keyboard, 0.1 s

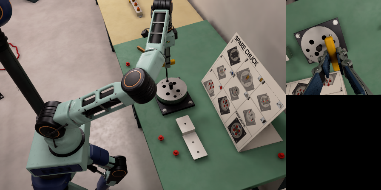R 8 833 926, 0 100 1, -21 -1 98, 17. Base. Camera 1015, -9 75 66, 99 12 0

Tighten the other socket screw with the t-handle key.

> f2 x17
